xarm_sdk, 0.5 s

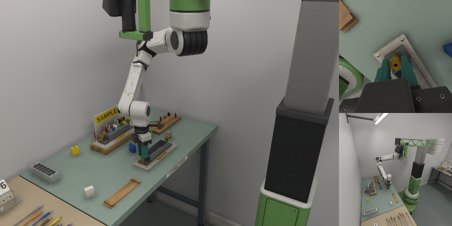R 541 33 865, 0 0 -100, 90 -43 0, 24. Base. Camera -170 939 1614, 48 -77 -43, -85 -53 -1
arm.set_servo_cartesian([540.8, 33.4, 864.9, 179.9, -0.1, 64.6])
arm.set_gripper_position(217)
base.move(0.0, 0.0, 0.0)

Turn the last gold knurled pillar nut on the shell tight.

arm.set_servo_cartesian([541.0, 33.6, 865.1, 179.8, -0.1, 22.5])
arm.set_gripper_position(126)
base.move(0.1, 0.0, 0.0)
